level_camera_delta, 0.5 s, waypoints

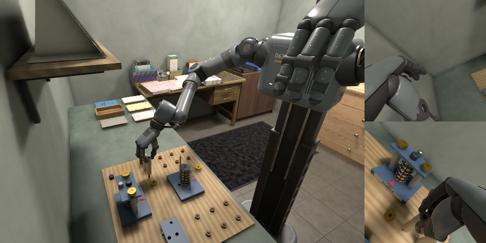R -139 552 675, 0 100 -1, -80 -1 -61, 14, tips 17 29 123, 25 61 125, 6 58 124, -13 40 60. L 191 88 296, 0 100 0, 76 -1 65, 96, tips 17 13 122, 29 -106 123, 6 -107 125, -18 -107 121. Base. Camera 674, 1 48 88, 100 -1 0

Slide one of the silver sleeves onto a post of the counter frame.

R590420457500499500486t501513497i499492498m500497499r500502496 L501500500 B500500500
